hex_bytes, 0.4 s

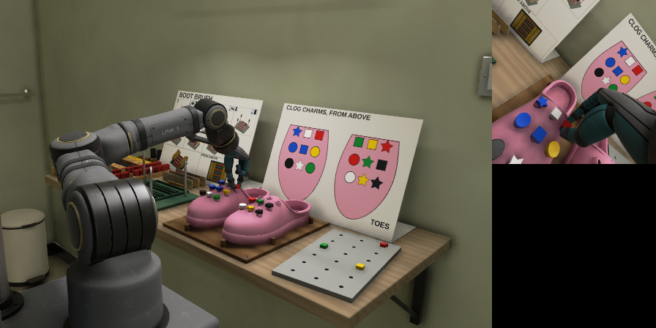R -15 326 1101, 0 100 0, 69 0 73, 4, tips 13 27 104, 13 49 106, 6 38 53. Base. Camera 420, 1 24 97, 100 -3 0

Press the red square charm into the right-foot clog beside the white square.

7FD800876800800800FFF81D8CB79D83173F78C800800800800800800
